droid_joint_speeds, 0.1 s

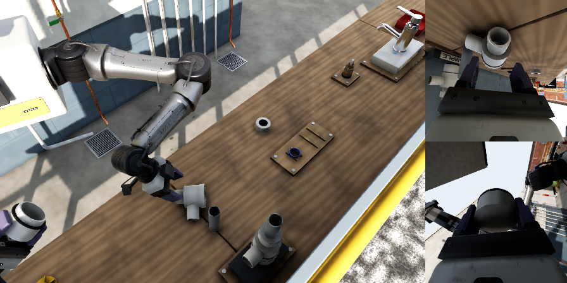R joints 50 9 -34 86 -39 56 -163, 538 39 288, -23 85 47, -4 47 -88, 67. L joints 90 60 -97 120 57 -104 123, 484 374 94, 24 54 -81, -91 42 0, 62. Torso joints 296. Base. Camera 934 282 901, -55 26 -80, 43 90 0

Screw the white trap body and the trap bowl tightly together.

[0.00, 0.00, 0.00, 0.00, 0.00, 0.00, 0.00, 0.39, -0.10, -0.01, -0.03, -0.02, -0.09, 0.07, 0.04, 0.34, 0.000, 0.000, 0.000, 0.00]
